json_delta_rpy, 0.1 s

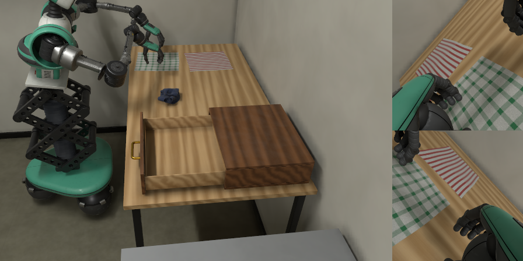R 528 27 96, 2 0 -100, 99 17 2, 47, tips 15 16 124, 21 78 126, 4 78 126, -12 78 122, -28 81 109. L 559 229 97, 2 1 -100, -92 38 -1, 47, tips 15 -16 124, 21 -77 125, 4 -78 126, -13 -78 122, -28 -80 109. Base. Camera 362 -1811 967, 18 79 -59, 98 -21 2

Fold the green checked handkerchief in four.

{"right": {"position": {"x": 2.6, "y": 9.6, "z": -4.2}, "rotation": {"roll": 0.2, "pitch": -0.1, "yaw": -4.5}}, "left": {"position": {"x": 3.5, "y": 12.7, "z": -3.3}, "rotation": {"roll": 0.2, "pitch": 0.3, "yaw": 3.1}}}
